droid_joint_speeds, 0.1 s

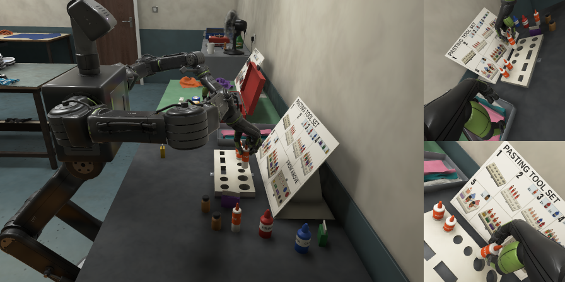R joints 98 23 -98 100 63 -68 71, 524 -5 129, -2 0 -100, 97 24 -2, 18, tips 15 32 124, 24 65 125, 6 65 125, -10 43 56, -22 42 51. L joints 58 83 -45 119 96 -66 -4, 411 310 174, 1 0 -100, -78 63 -1, 43, tips 15 -17 124, 23 -76 126, 7 -76 126, -10 -40 66, -21 -39 60. Torso joints 358. Base. Camera 377 -928 620, 3 90 -44, 100 -2 2

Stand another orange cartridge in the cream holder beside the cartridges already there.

[-0.01, -0.47, -0.06, -0.28, -0.03, -0.02, 0.21, 0.97, 0.000, 0.000, 0.000, 0.000, 0.000, 0.000, 0.000, 0.000, 0.000, 0.000, 0.000, 0.000, 0.000, 0.000, 0.000, 0.02, -0.01, 0.01, 0.00, 0.00, -0.02, 0.01, 0.54, 0.000, 0.000, 0.000, 0.000, 0.000, 0.000, 0.000, 0.000, 0.000, 0.000, 0.000, 0.000, 0.000, 0.000, 0.000, -0.006, 0.000, 0.000, 0.00]
